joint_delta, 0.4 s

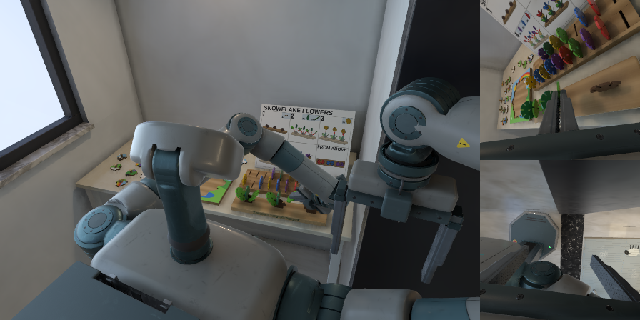R joints 6 123 59 139 -20 95 -110, 185 -278 421, 0 0 -100, 0 -100 0, 128. L joints 101 -12 -125 81 -104 99 86, 667 12 93, 48 66 -58, 11 -70 -70, 3. Torso joints 608. Base. Camera -216 -247 845, 74 40 -54, 44 -89 -5

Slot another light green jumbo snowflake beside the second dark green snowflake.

R500500500500500500500500 L499509485520499488517497 B500500500
